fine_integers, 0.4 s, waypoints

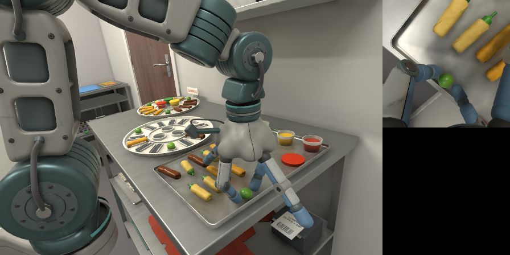R 450 -211 26, 0 2 -100, 100 0 0, 31, tips 0 -25 158, 124 0 138, 0 25 158, -124 0 138. Base. Camera 187 -472 320, 48 80 -37, 82 -56 -14
45042,-21058,2599,-22082,-22089,-227,3113,0,-2490,15755,12367,0,13838,0,2523,15799,-12379,0,13836,0,0,0

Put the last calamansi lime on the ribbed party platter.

45003,-21139,2586,-22087,-22100,-235,2039,0,-1990,15755,12368,0,13820,0,1923,15799,-12353,0,13830,11,0,-1
